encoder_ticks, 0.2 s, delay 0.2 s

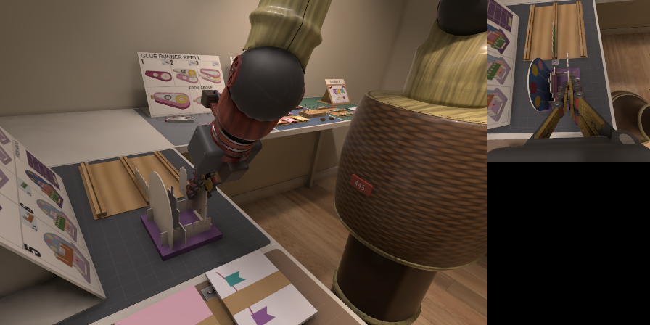R joints -13 32 34 96 -69 39 -26, 570 -43 88, 15 -57 -81, -97 -23 -2, 1. Torso joints 326. Camera 669 390 356, -37 -83 -42, -93 37 8
1902,2410,2437,3142,1261,2490,1749,1,326

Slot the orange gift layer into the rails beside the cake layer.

1903,2428,2435,3125,1258,2490,1744,0,326
